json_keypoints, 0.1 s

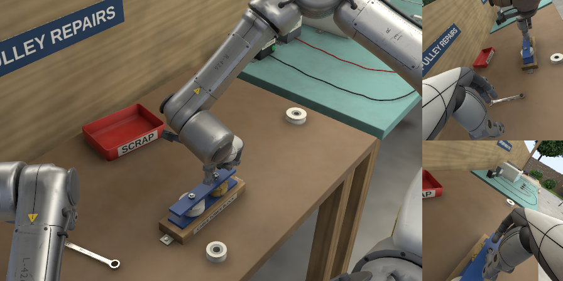R 558 -57 84, 15 -2 -99, 20 -98 5, 12, tips 16 31 122, 18 71 124, 7 47 77, -11 44 69. L 586 324 181, 0 0 -100, -58 82 0, 47, tips 13 -19 134, 26 -82 135, 6 -82 135, -11 -44 71. Base. Camera 5 628 861, 50 -61 -61, -77 -64 1
{"right": {"points": [540.1, -53.9, 202.6, 555.0, -41.1, 83.1, 561.4, -72.5, 84.9], "thumb": [16.4, 30.8, 122.2], "index": [17.9, 70.8, 123.5], "middle": [6.7, 47.3, 77.1], "ring": [-10.6, 44.3, 69.0]}, "left": {"points": [585.7, 324.1, 301.0, 566.4, 351.7, 181.0, 605.3, 296.6, 181.0], "thumb": [13.3, -18.6, 134.2], "index": [25.5, -82.4, 135.5], "middle": [6.5, -82.0, 135.3], "ring": [-10.8, -43.6, 71.3]}, "base": [0.0, 0.0, 0.000]}

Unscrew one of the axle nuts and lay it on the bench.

{"right": {"points": [544.1, -45.7, 201.7, 562.6, -40.8, 82.1, 554.0, -71.7, 83.8], "thumb": [16.5, 30.4, 122.2], "index": [17.9, 70.9, 123.5], "middle": [6.3, 47.4, 79.1], "ring": [-10.6, 43.5, 71.3]}, "left": {"points": [585.6, 324.4, 300.7, 566.4, 351.7, 180.7, 605.0, 297.0, 180.8], "thumb": [13.6, -19.3, 133.7], "middle": [6.4, -82.2, 135.3], "ring": [-10.5, -43.6, 71.7]}, "base": [0.0, 0.1, 0.000]}
